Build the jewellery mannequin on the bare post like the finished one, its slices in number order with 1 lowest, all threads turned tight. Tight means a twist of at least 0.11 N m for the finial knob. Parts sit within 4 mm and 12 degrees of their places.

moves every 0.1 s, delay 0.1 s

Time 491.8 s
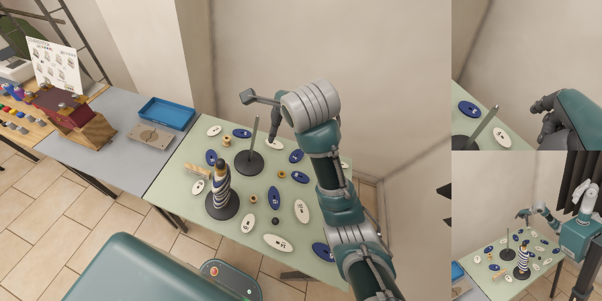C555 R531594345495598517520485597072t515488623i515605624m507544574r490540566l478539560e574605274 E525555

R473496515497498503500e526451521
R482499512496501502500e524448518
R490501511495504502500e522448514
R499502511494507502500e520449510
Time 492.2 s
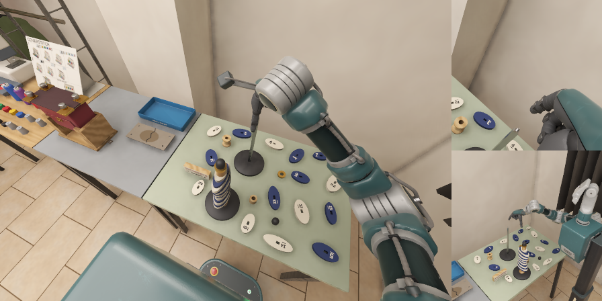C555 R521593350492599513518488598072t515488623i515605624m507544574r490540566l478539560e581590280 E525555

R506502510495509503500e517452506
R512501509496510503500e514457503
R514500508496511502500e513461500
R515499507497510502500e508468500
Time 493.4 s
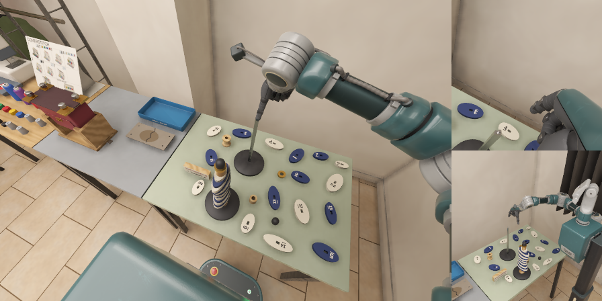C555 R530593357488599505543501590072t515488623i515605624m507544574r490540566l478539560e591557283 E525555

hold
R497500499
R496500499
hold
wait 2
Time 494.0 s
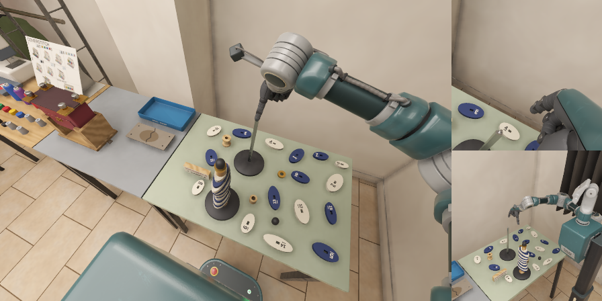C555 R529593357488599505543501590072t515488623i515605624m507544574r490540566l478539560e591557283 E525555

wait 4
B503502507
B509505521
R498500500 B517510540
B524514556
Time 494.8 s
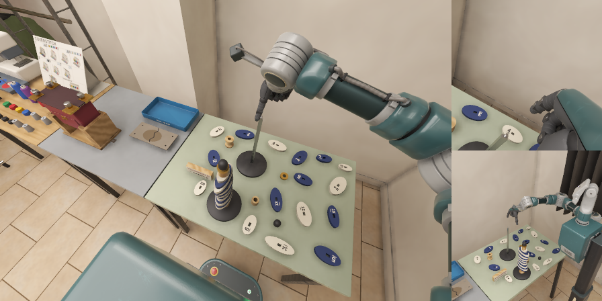C555 R529593358488599505543501590072t515488623i515605624m507544574r490540566l478539560e590557285 E525555

B528518566
B530519571
B529518569
B526516562
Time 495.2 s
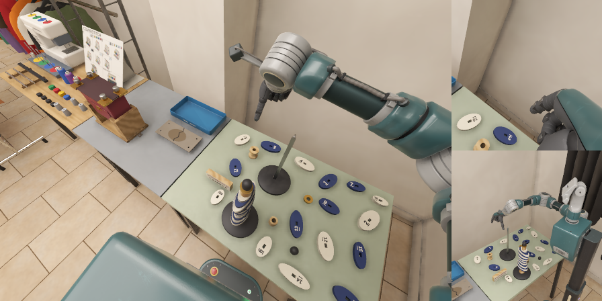C555 R529594357488599505543501590072t515488623i515605624m507544574r490540566l478539560e592557278 E525555

B521513550
B514509534
B506504516
hold
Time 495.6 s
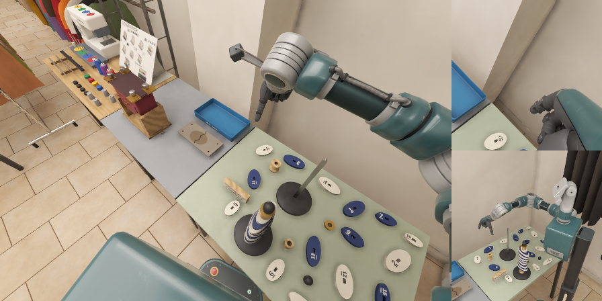C555 R529593356488599505543501590072t515488623i515605624m507544574r490540566l478539560e592557280 E526555

hold
hold
hold
hold
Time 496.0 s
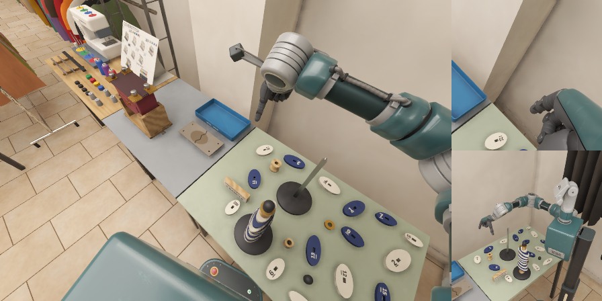C555 R529593357488599505543501590072t515488623i515605624m507544574r490540566l478539560e591557283 E525555

hold
hold
hold
hold
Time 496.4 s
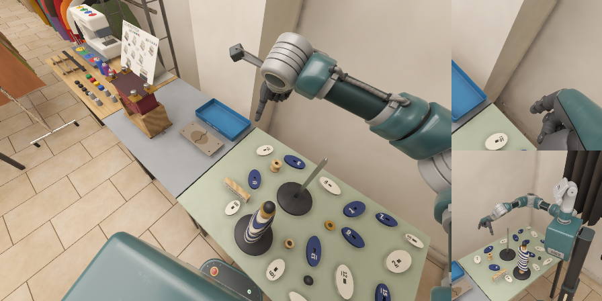C555 R529593357488599505543501590072t515488623i515605624m507544574r490540566l478539560e591557283 E525555

hold
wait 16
R499502499500501500500i500498501
R502511499501504502500t500506502i500488502
R505523499502509503500t500511501i500483501
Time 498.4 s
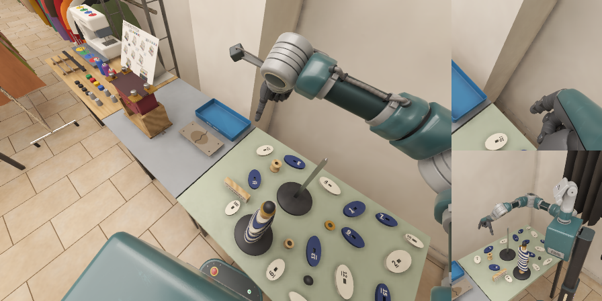C555 R529593357488599505544501590072t515488623i515605624m507544574r490540566l478539560e591557283 E525555

R510537499503514505500t500511501
R513546498505518506500t500511500i500490500
R515551498505519506500t500511500i500495500e506532488
R515551498506518506500t500503500i500494500e504530488
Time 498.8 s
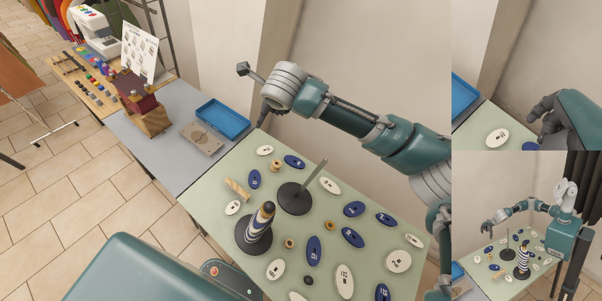C555 R533607357483598512559501581051t515500625i515588625m507544574r490540566l478539560e593567280 E525555

R516551498506518505500t500513500i501485499m500500498r500501498l501501498
R516552498506517505500t500503500i500501500m499500500r500501500l501500500
R516551498506516504500t500507500i500497500l500500499
R518551498506515504500t500498500i499508501m500500501r500500501l500500501e497529487
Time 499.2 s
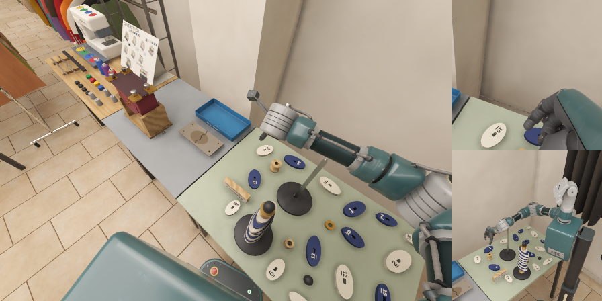C555 R541630357479594526579501562035t515511625i515579625m506544573r490541565l479539559e593584273 E525555

R520549499506514503500i500504500e498526486
R523548501506513503500e497524487
R524548502506511503500e496524487
R523546503506509502500e495522488
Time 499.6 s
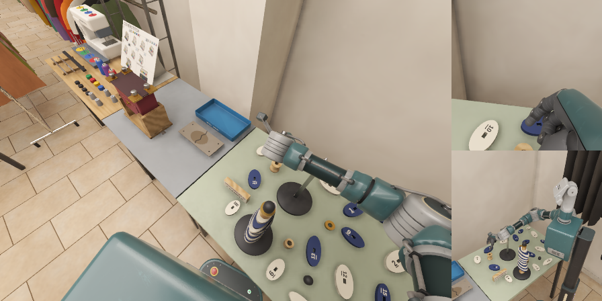C555 R550650358481591537589500545039t515510625i515584625m506544574r490541566l479539560e592594268 E525555

R519542502505506501500e493519491
R513537502503504501500e492516494
R507528501e492512497
R503520500501502500500e493509499
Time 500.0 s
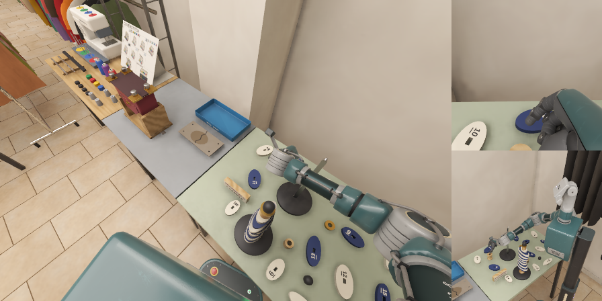C555 R557665359482588544592500538040t515509625i515584625m506544574r490541566l479539560e590599265 E525555

R501510500
hold
hold
hold
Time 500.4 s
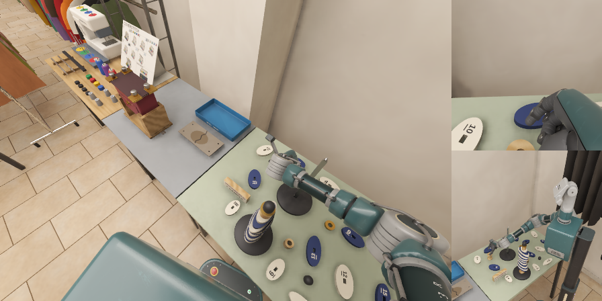C555 R558671359483588545593500537040t515509625i515584625m506544574r490541566l479539560e588602265 E525555

hold
hold
R499498500
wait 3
R498485498500498500500
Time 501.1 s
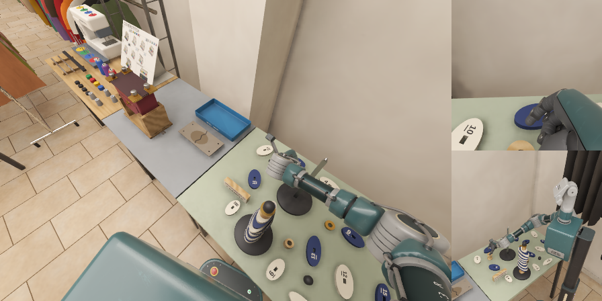C555 R558671359483588545593500537040t515509625i515584625m506544574r490541566l479539560e588601265 E525555

R496470497500495500500
R493457494500488500500e524478494
R490454491500481500500e529471491
R492450493500475500500e531466489
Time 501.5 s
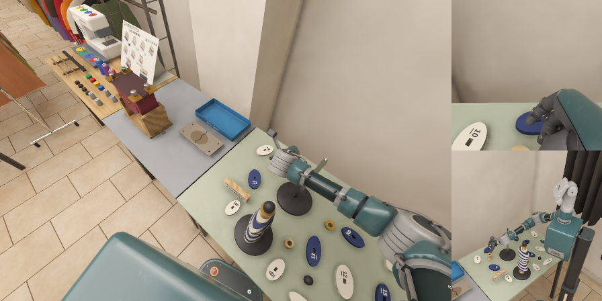C555 R557661358479588543590500544040t515509625i515584625m506544574r490541566l479539560e594597263 E525555

R494450498500472500500e529463489
R498452502500471500500e526461490
R502456503500471500500e523460491
R507463503500472500500
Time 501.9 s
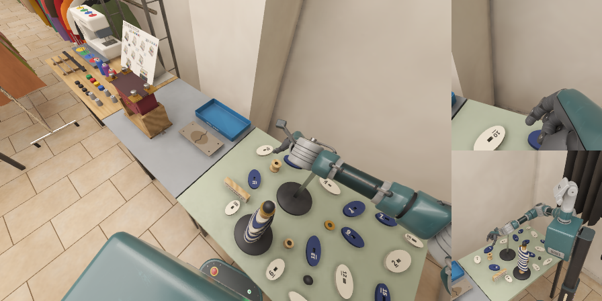C555 R554641357465588533568500573040t515509625i515584625m506544574r490541566l479539560e605583259 E525555

R510468502500472500500
R512473501500473500500
R512476500500474500500
R512480499500476500500
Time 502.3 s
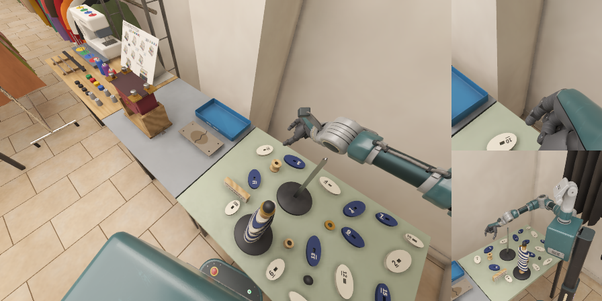C555 R557628357455588517535500594040t515509625i515584625m506544574r490541566l479539560e612567256 E525555

R512481498500477500500
R511484497500479500500
R509485496500480500500e500514496
R506489495500483500500e498517500
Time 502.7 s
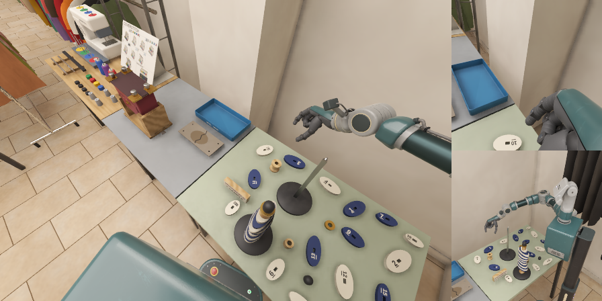C555 R563620356452588502503500600040t515509625i515584625m506544574r490541566l479539560e613560255 E525555

R504492496500487500500
R501495498500492500500
hold
hold
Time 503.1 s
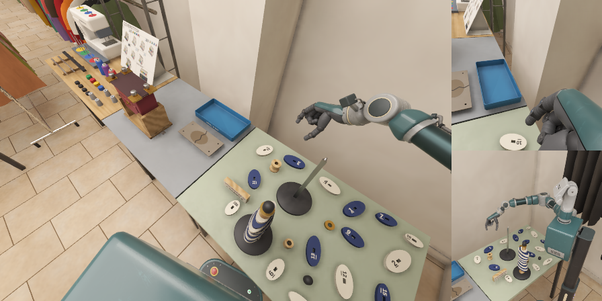C555 R565617355452588493485500599040t515509625i515584625m506544574r490541566l479539560e613565255 E525555

hold
hold
hold
R498500499
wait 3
R499501499
R499506499e500507500
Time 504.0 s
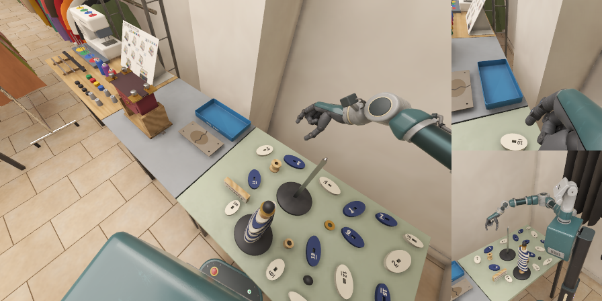C555 R565617354453588492484500599040t515509625i515584625m506544574r490541566l479539560e613565255 E525555

R498513499e500515500
R498521499e500523501
R498526499e499527501
R499530499e499528501
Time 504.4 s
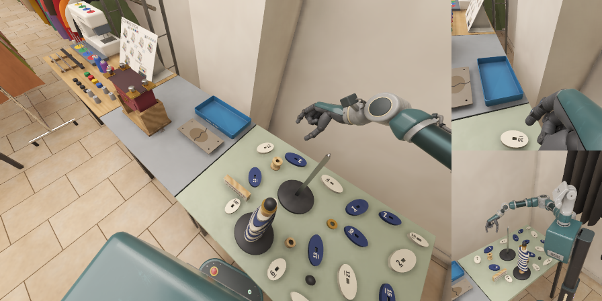C555 R565617354453588492484500599040t515509625i515584625m506544574r490541566l479539560e613563255 E525555

R498527500e499527501
R498525500e499526501
R498521499e500524500
R499522499e500524500
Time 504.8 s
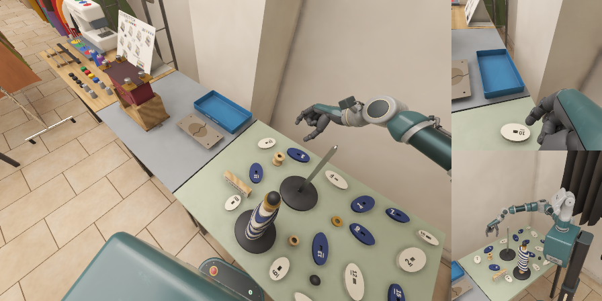C555 R565619354452588492484500599040t515509625i515584625m506544574r490541566l479539560e613564255 E525555

R499522499e500525500
R499522499e499525501
R498517499e500520501
R498510500e500514501
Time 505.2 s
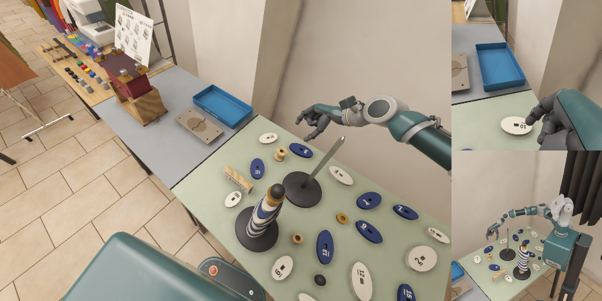C555 R565619354452588492484500599040t515509625i515584625m506544574r490541566l479539560e613565255 E525555

hold
hold
hold
R499500499
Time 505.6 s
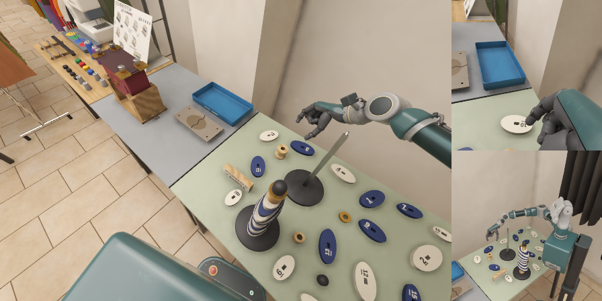C555 R565617354453588492484500599040t515509625i515584625m506544574r490541566l479539560e613564255 E525555

hold
R500502500500497500500
R501506501500492500500
R503511501500487500500
R504515499500481499500
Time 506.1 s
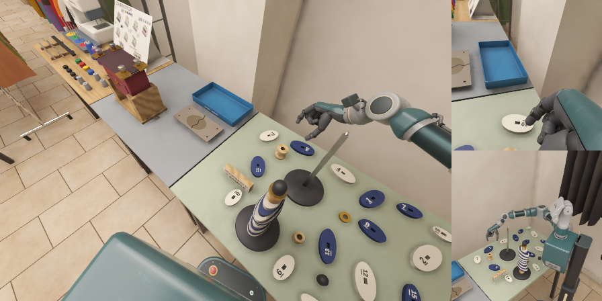C555 R566618355453588490479500598040t515509625i515584625m506544574r490541566l479539560e612566256 E525555

R505514497500479499500
R505510497500480500500
R504508497500484500500
R503510498500488500500
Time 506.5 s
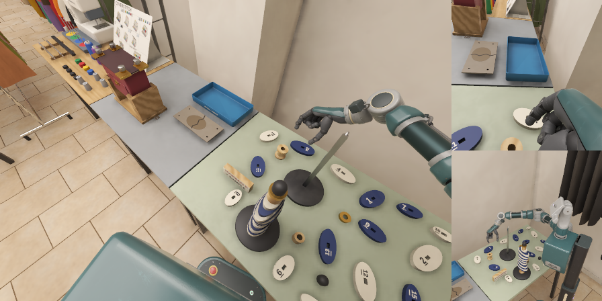C555 R569623353457588478454500589040t515509625i515584625m506544574r490541566l479539560e607572263 E525555

R501514498500492499500
R501517499500496499500
R500514499
hold
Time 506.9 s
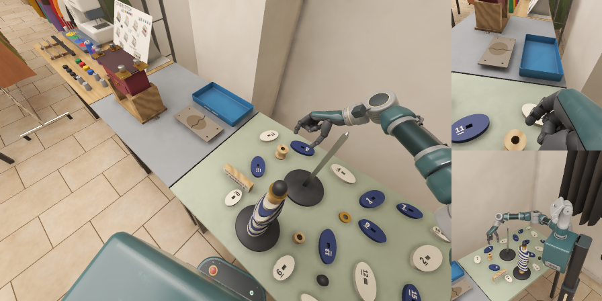C555 R570628353461588473443500582040t515509625i515584625m506544574r490541566l479539560e603575267 E525555

hold
hold
R494486499500503500500e505491497
R489472500500507500500e511484491
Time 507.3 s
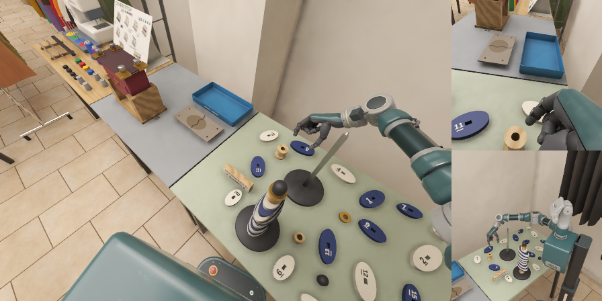C555 R570630353461588473443500582040t515509625i515584625m506544574r490541566l479539560e602576267 E525555

R479461500501515500500e518479483
R469460499500523500500
R463462499500527500500
R462468499500528500500
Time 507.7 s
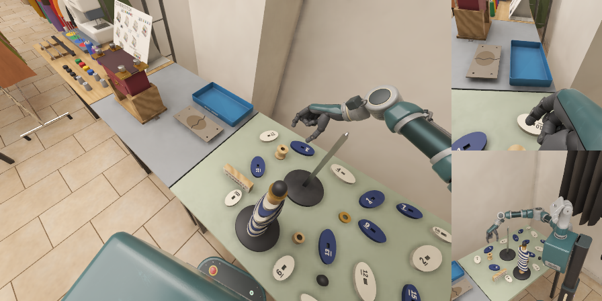C555 R563618353457588481460500592040t515509625i515584625m506544574r490541566l479539560e609568261 E525555

R465479497500526501500
R468487496500524501500
R472496494500524501500
R475505492500525501500
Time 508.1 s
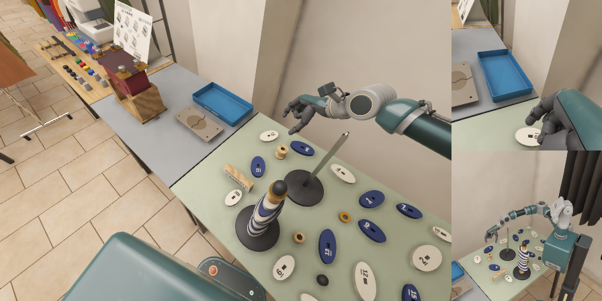C555 R549608353453588498496500600040t515509625i515584625m506544574r490541566l479539560e613555258 E526555

R480515491499527501500
R488523491500528500500e496546501
R495530493500529500500e494553501
R503534494500530500500e491542504
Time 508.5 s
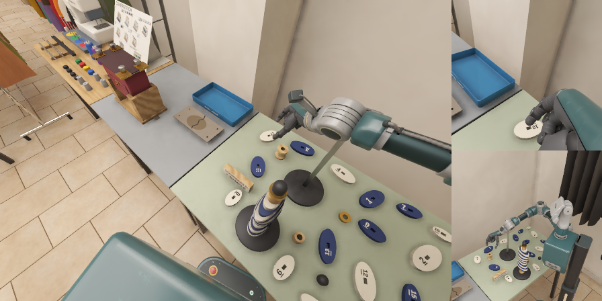C555 R542613351455588515531500595040t515509625i515584625m506544574r490541566l479539560e612559259 E525555

R507532498501529500500
R513531502501529500500
R518527507500529500500
R521524512500528500500e484519513
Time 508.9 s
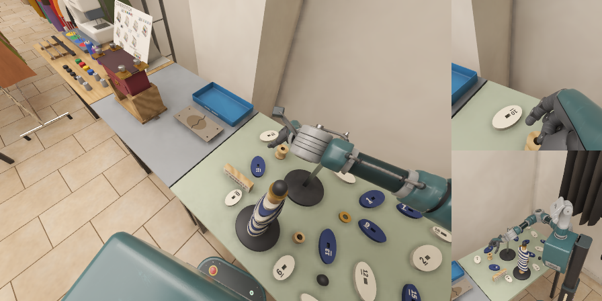C555 R545626350464588532567500575040t515509625i515584625m506544574r490541566l479539560e607575261 E525555

R522522514500526500500e484514514
R520523514500522500500
R516522511500517499500
R509521507500510499500
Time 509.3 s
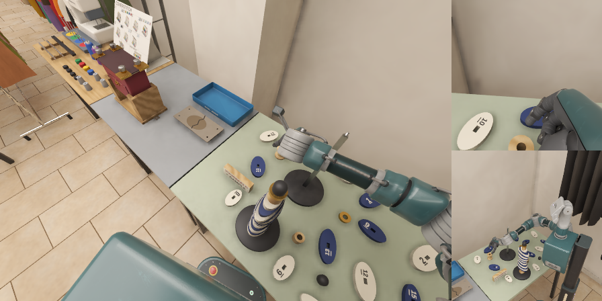C555 R555636356478588543589500546040t515509625i515584625m506544574r490541566l479539560e601582266 E525555

R504516503500505500500
R501509501
R500502500
hold
